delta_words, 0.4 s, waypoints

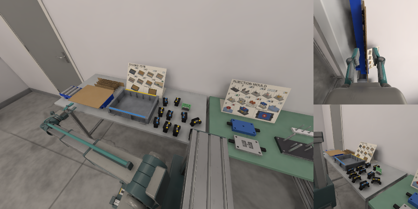R -748 725 714, 32 0 95, 0 -100 0, 36. Base. Camera 799, 0 70 71, 100 0 0

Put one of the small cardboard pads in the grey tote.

R right 13 up 2 away 49 tipaway 0 B500500500
